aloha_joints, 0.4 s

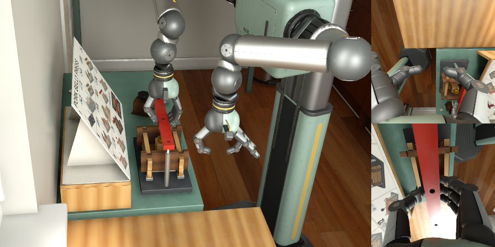R joints 113 2 -115 98 -63 21 22, 464 44 187, -4 1 -100, -96 28 4, 26, tips 0 -24 145, 23 20 146, 0 20 146, -23 20 146. L joints 129 60 -127 129 -77 13 -47, 413 307 222, 0 0 -100, 93 -36 0, 41, tips 0 30 129, 23 -102 129, 0 -29 131, -23 -100 131. Torso joints 764. Base. Camera 1033 1304 1078, -38 -74 -55, -91 42 6
[2.258, 1.044, -2.222, 2.248, -1.338, 0.230, -0.814, 0.33, 0.000, 0.030, 0.129, 0.023, -0.102, 0.129, 0.000, -0.029, 0.131, -0.023, -0.100, 0.131, 1.971, 0.042, -1.998, 1.717, -1.092, 0.369, 0.384, 0.21, 0.000, -0.024, 0.145, 0.023, 0.020, 0.146, 0.000, 0.020, 0.146, -0.023, 0.020, 0.146, 0.764, 0.000, 0.000, 0.000]

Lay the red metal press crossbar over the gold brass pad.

[2.258, 1.044, -2.222, 2.249, -1.338, 0.229, -0.814, 0.33, 0.000, 0.031, 0.129, 0.023, -0.102, 0.129, 0.000, -0.029, 0.131, -0.023, -0.103, 0.129, 1.954, 0.039, -2.007, 1.714, -1.084, 0.350, 0.383, 0.09, 0.000, -0.004, 0.137, 0.023, 0.008, 0.143, 0.000, 0.008, 0.142, -0.023, 0.009, 0.143, 0.764, 0.000, 0.000, 0.000]
